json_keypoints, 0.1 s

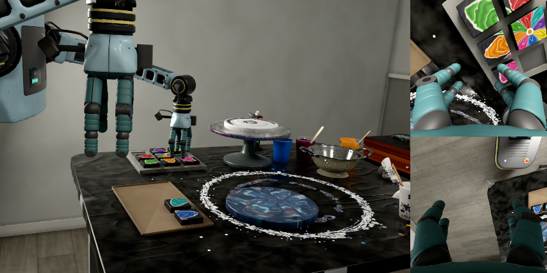R 319 -428 308, 0 0 -100, 0 100 0, 112, tips 19 -66 131, 19 66 131, -19 66 131, -19 -66 131. L 484 345 74, 0 0 -100, 28 96 0, 61, tips 19 39 131, 19 -39 131, -19 -38 131, -19 39 131. Base. Camera 365 -987 440, 15 96 -23, 99 -14 6
{"right": {"points": [319.6, -428.5, 428.4, 319.3, -494.3, 308.3, 319.3, -362.6, 308.4], "thumb": [18.6, -65.9, 131.2], "index": [18.6, 65.7, 131.2], "middle": [-18.6, 65.7, 131.2], "ring": [-18.6, -65.7, 131.2]}, "left": {"points": [484.0, 344.2, 194.0, 495.3, 383.7, 74.1, 472.6, 305.8, 73.8], "thumb": [18.6, 38.8, 130.6], "index": [18.6, -38.5, 131.0], "middle": [-18.6, -38.4, 130.9], "ring": [-18.6, 38.8, 130.9]}, "base": [0.0, 0.0, 0.000]}

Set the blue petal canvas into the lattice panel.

{"right": {"points": [319.5, -428.7, 428.4, 319.4, -494.3, 308.3, 319.4, -362.6, 308.5]}, "left": {"points": [481.9, 254.7, 193.4, 501.6, 290.5, 73.4, 461.2, 219.6, 73.4], "thumb": [18.6, 38.6, 130.6], "index": [18.6, -38.0, 131.0], "middle": [-18.6, -38.6, 131.0], "ring": [-18.6, 39.1, 130.9]}, "base": [-0.2, 0.1, 0.000]}
